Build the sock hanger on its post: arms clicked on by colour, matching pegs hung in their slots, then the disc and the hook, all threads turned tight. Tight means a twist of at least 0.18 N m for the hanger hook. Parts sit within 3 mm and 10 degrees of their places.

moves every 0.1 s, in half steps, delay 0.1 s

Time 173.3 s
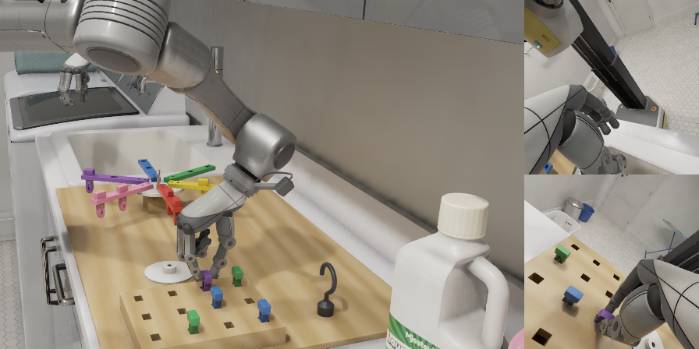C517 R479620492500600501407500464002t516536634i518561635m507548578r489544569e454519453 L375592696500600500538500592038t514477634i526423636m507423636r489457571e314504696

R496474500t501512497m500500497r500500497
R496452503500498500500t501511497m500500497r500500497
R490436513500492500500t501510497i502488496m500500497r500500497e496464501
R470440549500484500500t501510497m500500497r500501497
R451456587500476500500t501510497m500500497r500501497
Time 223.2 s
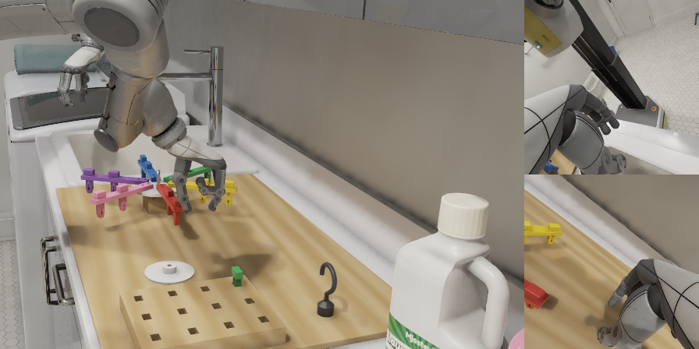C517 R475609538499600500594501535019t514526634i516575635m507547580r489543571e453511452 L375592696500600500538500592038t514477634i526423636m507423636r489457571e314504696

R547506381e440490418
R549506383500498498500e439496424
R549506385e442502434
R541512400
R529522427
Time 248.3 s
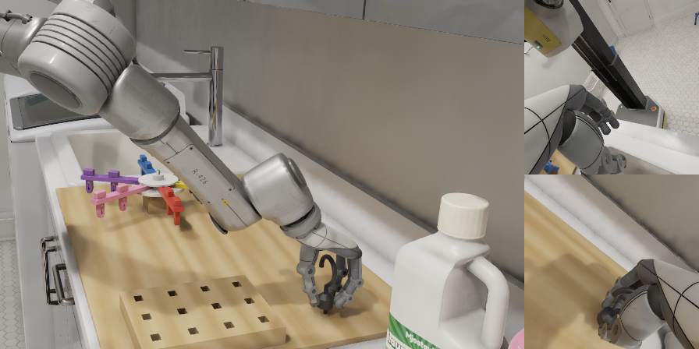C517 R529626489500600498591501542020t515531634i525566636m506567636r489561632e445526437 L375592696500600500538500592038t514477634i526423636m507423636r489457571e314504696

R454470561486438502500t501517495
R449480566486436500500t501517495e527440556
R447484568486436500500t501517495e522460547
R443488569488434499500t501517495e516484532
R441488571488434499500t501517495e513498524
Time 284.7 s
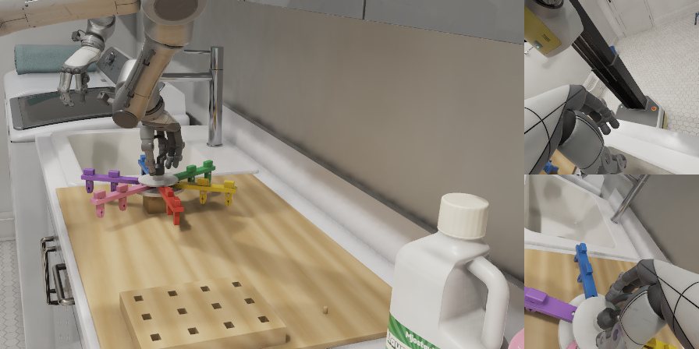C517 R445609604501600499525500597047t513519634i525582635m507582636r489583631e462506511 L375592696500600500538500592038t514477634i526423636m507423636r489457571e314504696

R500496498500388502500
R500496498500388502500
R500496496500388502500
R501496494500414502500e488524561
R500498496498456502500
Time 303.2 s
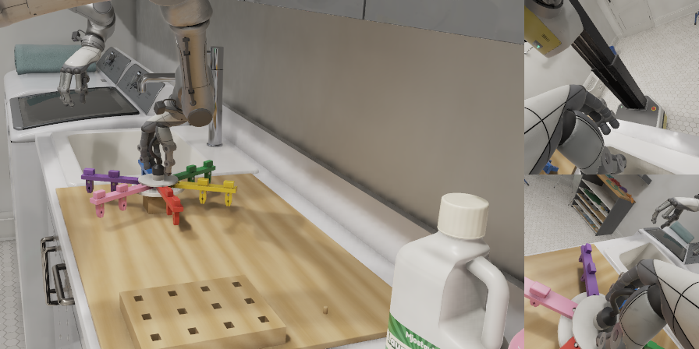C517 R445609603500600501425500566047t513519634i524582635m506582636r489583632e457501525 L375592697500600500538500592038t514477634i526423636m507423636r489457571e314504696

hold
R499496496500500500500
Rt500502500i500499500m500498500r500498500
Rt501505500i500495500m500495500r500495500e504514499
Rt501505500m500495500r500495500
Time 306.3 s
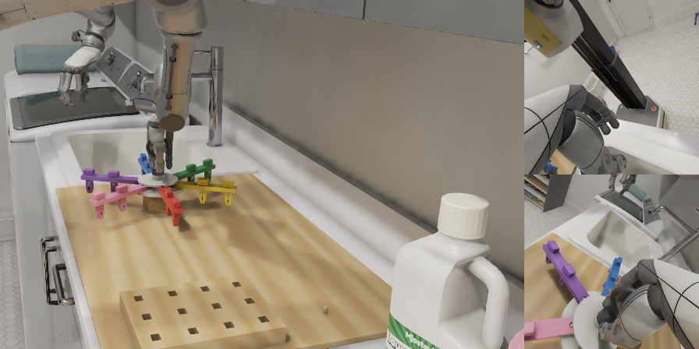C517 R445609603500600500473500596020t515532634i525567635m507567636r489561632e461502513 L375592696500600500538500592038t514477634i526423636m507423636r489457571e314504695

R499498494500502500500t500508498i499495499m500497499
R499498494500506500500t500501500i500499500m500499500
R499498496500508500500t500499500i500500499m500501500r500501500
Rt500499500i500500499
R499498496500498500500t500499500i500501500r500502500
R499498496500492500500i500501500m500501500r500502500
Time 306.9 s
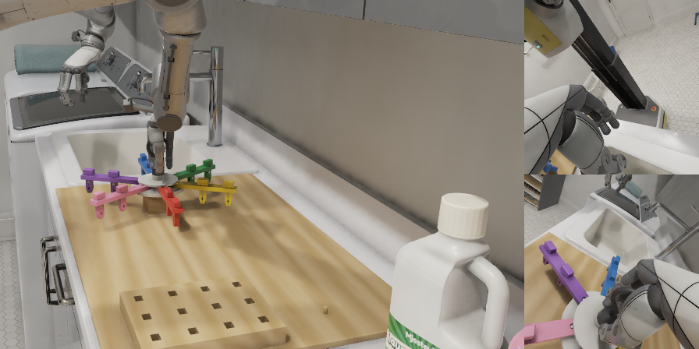C517 R445609602500600500477500597023t515530634i525569635m507569636r489562632e461502512 L375592696500600500538500592038t514477634i526423636m507423636r489457571e314504695

R499498496500474500500t499496499i500504500m500504499r500505500
R499500496500442500500t499492500i500508500m500511499r500511500
R498498498500418500500t498490500i499511500m500515499r500511500
R498498498500408500500m500510500r500512500
R500498498500426500500t499497500m500503500r500510500
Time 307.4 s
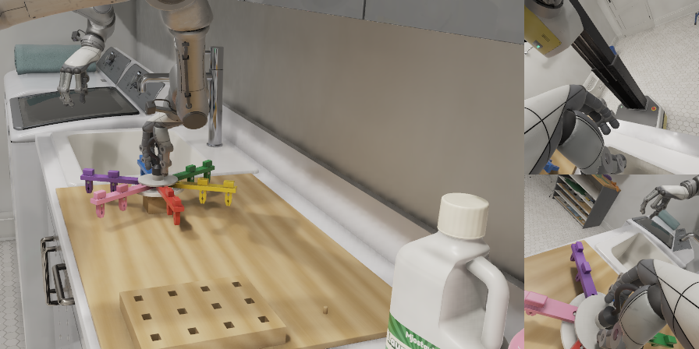C517 R445609602500600500436500576044t514521634i525580635m507583635r489574632e459502518 L375592696500600500538500592038t514477634i526423636m507423636r489457571e314504695

R500498496500460500500m500499500
Rm500498500
hold
hold
R500500500t501503500i500498500m500498500r500496500
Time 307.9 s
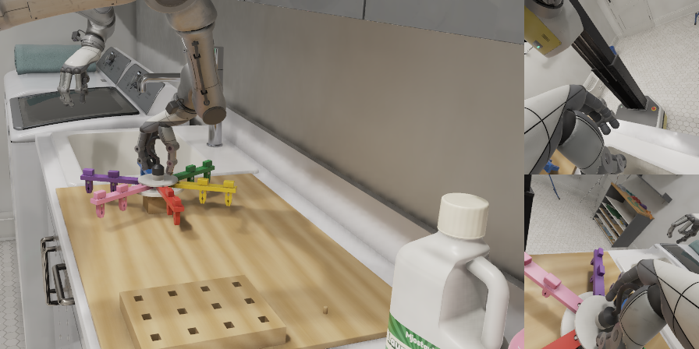C517 R445609602500600501418500557047t513519634i525582635m507582635r489583632e458504524 L375592696500600500538500592038t514477634i526423636m507423636r489457571e314504695

R500500502t501505500i500496500m500496500r500494500
R500500502m500496500r500494500
Rt501504500i500496500m500496500r500494500
Rt500503500i500496500m500496500r500494500
Rt500503500m500496500r500494500
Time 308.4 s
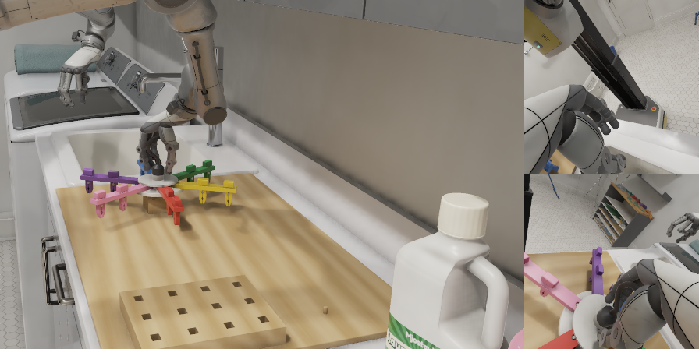C517 R445610603500600500418500557036t514525634i525577635m507577635r489574632e458504525 L375592696500600500538500592038t514477634i526423636m507423636r489457571e314504695

Rt500503500i500497500m500496500r500494500
Rt501503500i500496500m500496500r500494500
Rt501504500m500496500r500494500
Ri500496500m500496500r500494500
Rt501504500i500497500m500496500r500494500
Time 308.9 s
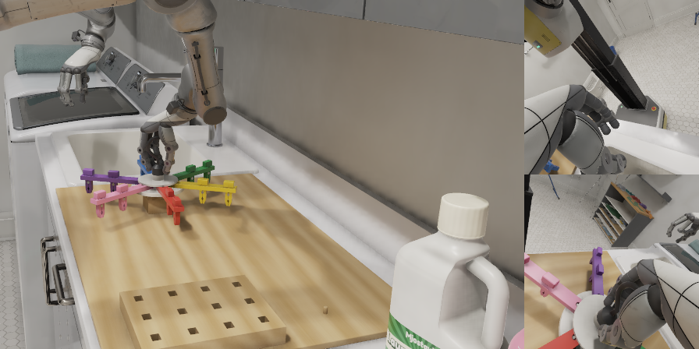C517 R445610603500600500418500557025t515529634i525571635m507571635r489565632e458504525 L375592696500600500538500592038t514477634i526423636m507423636r489457571e314504695

R499498496500506500500t501504500i500497500m500496500r500494499
R499498496500542500500t500499500i500499500m500501500r500494499
R499500496500580500500t501512497i499495499m500497499r500505500
R499498496500600500500t503525491i499488496m500493497
R499498496500604500500t504534486i498483494m499489496
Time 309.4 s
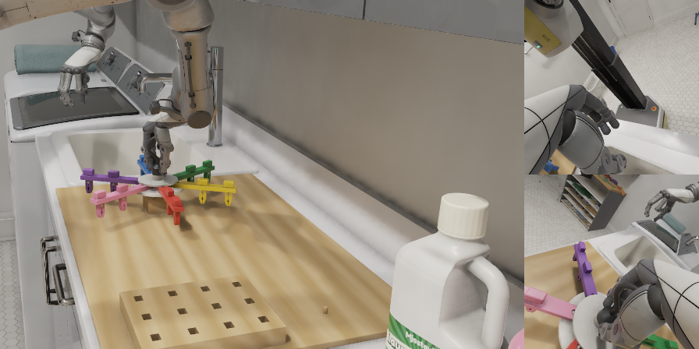C517 R445610603500600500445500584021t516532634i525569635m507569635r489561631e459502519 L375592696500600500538500592038t514477634i526423636m507423636r489457571e314504695

R498498498500606500500t503531487i498482493m499489495
R498498498500606498500t503531487i497481493m499487495r500499500
R498498498500604498500t503530488m500487495e506526503
R498498498502604498500t503531487
R500498498500604498500t503531487e493518554
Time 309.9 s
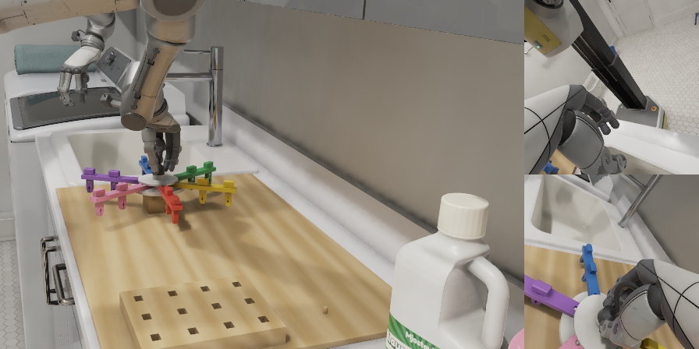C517 R445610603499600500536500593018t516534633i525568635m506569635r489564632e462506512 L375592696500600500538500592038t514477634i526423636m507423636r489457571e314504696

R500498498500606500500t503531487e484510577
R500498498500606498500t503531487
R498498498498598498500t503531487e475510584
R499498496498564498500t503532487
Rt503532487i497483494
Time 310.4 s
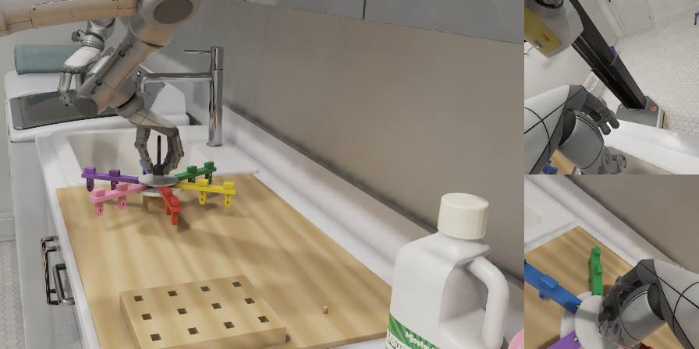C517 R445610603499600501595500531018t516534633i525567635m506569635r489563632e458510528 L375592697500600500538500592038t514477634i526423636m507423636r489457571e314504696

Rt503532487
Rt503532487
R501498494t502524491i497487495m500491496
R500498496500500500500t500508498i499495499m500497499
R500498496500498500500t500499500i499500500m500501500
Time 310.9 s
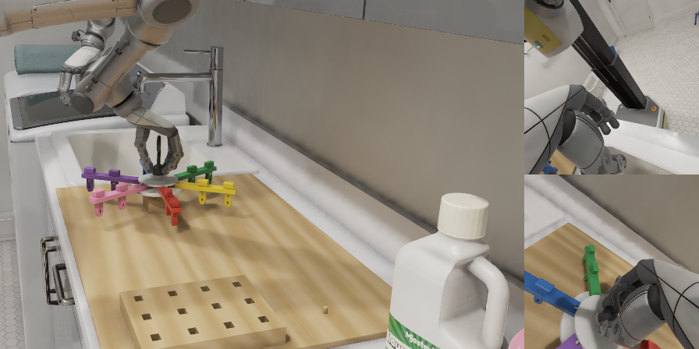C517 R445610603500600500596500527019t516534634i526567635m507569635r489563632e457510531 L375592696500600500538500592038t514477634i526423636m507423636r489457571e314504695

R500498496500496500500i500501500r500501500
R500498496500496500500t500500499i499501500r500502500
R500498496500496500500t500500499i500501500m500501500r500502500
R499498496500496500500t500499500i500503500m500503500r500504500
R498496498t499494500i500507500m500507500r500508500
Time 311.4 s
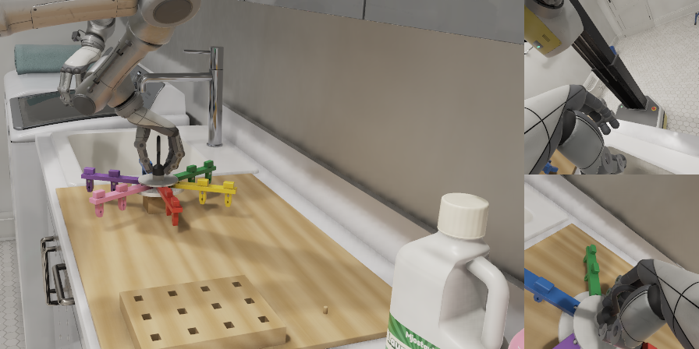C517 R445610603500600500595500531024t515530633i526570635m507571635r489565632e457510530 L375592696500600500538500592038t514477634i526423636m507423636r489457571e314504695

R498492498t498490500i499510500m500509500r500514500
R498490498t498489500i499511500m500510500r500515500
R499488496t498490500i499511500m500510500r500513500
R499488496t498491500i500511500m500511500r500511500
R501486494t499492500i500509500m500509500r500509500
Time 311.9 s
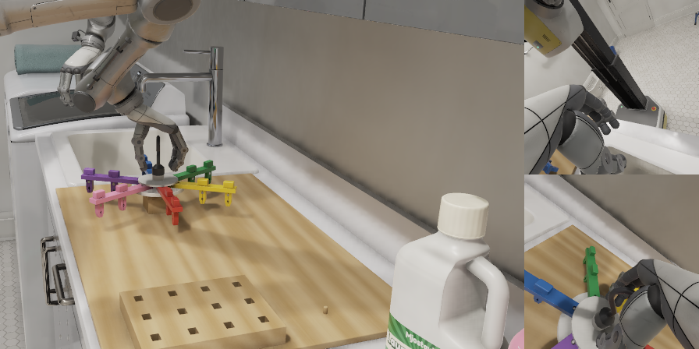C517 R445608603500600500595500531052t513517634i525585635m507585635r489585632e457509529 L375592696500600500538500592038t514477634i526423636m507423636r489457571e314504695

R505484472500502500500i500505500m500505500
R510482449500504500500e509482463
R514482437500506500500e512480451
R514480435500506500500e510482449
R514482435500506500500e509482447
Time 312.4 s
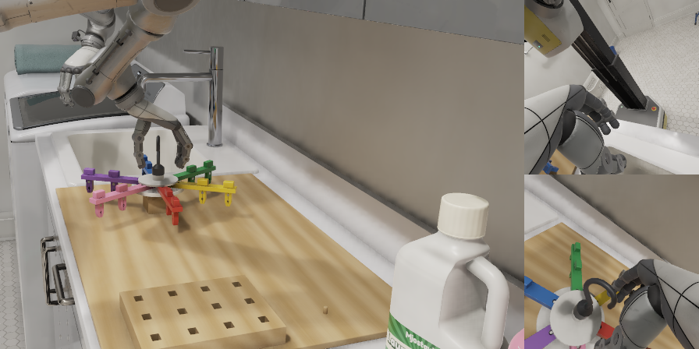C517 R448604593500600500596500528065t512510634i525592635m507592635r489592632e459505522 L375592696500600500538500592038t514477634i526423636m507423636r489457571e315504696

R516480436
R527480427498484500500
R541480414498462500500e505478366
R551478398500448500500e491476328
R557474384500440500500e472476307
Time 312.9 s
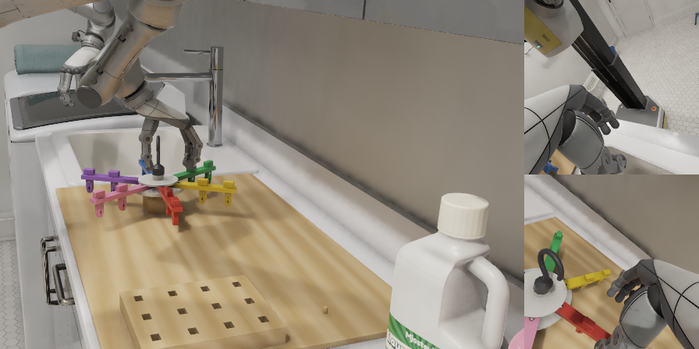C517 R456599574500600500590500543065t512510634i525592635m507592635r489592632e461500498 L375592697500600500538500592038t514477634i526423636m507423636r489457571e315504696

R558472378500436502500e450482302
R559474380500436502500e434490320
R556488388502438500500e433500359
R553502402502442500500e445498404
R534504440500464500500e471496456
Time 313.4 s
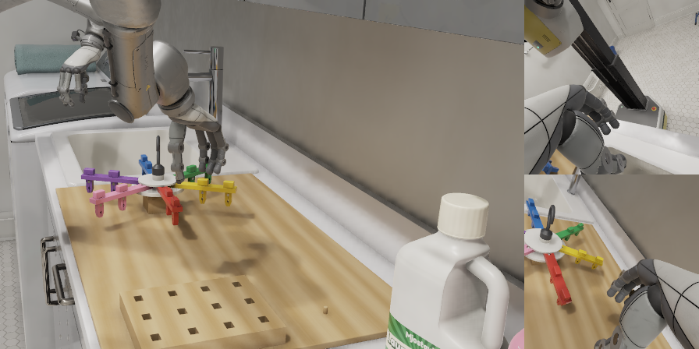C517 R471594543500600500552500585065t512510634i525592635m507592635r489592632e448496451 L375592696500600500538500592038t514477634i526423636m507423636r489457571e314504696

hold
hold
hold
hold
hold
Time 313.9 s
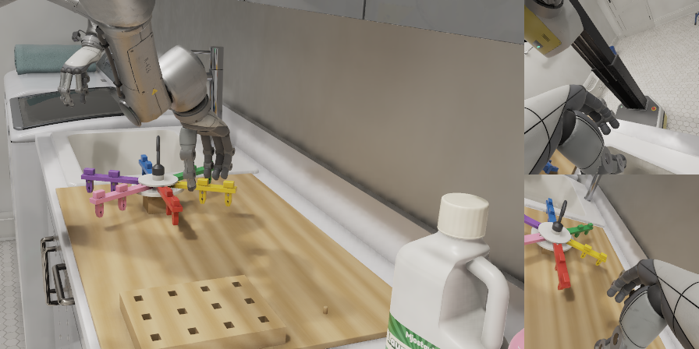C517 R474595539500600500543500590065t512510634i525592635m507592635r489592632e444495444 L375592696500600500538500592038t514477634i526423636m507423636r489457571e315504696

hold
R498500498
hold
hold
hold
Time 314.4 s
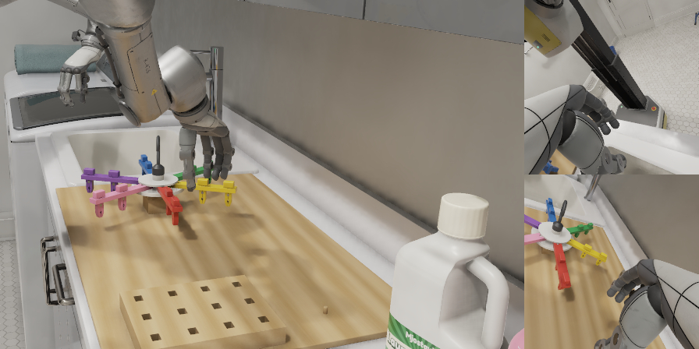C517 R474595539500600500543500590065t512510634i525592635m507592635r489592632e444496444 L375592696500600500538500592038t514477634i526423636m507423636r489457571e315504696

hold
hold
hold
hold
hold
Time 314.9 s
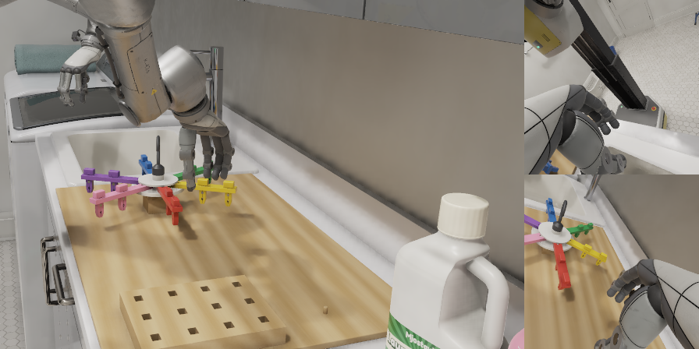C517 R474595539500600500543500590065t512510634i525592635m507592635r489592632e444495444 L375592696500600500538500592038t514477634i526423636m507423636r489457571e315504696

hold
hold
hold
hold
hold
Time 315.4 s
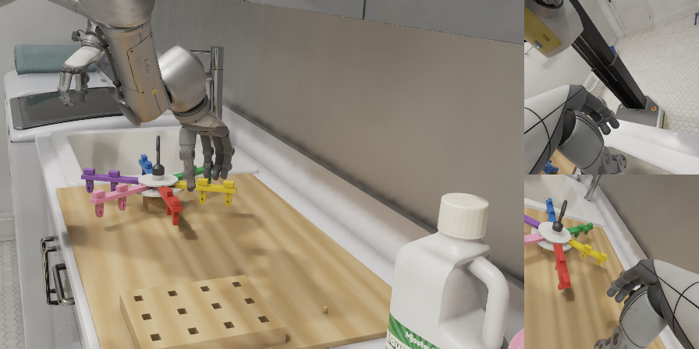C517 R474595539500600500543500590065t512510634i525592635m507592635r489592632e444495444 L375592696500600500538500592038t514477634i526423636m507423636r489457571e315504696

done
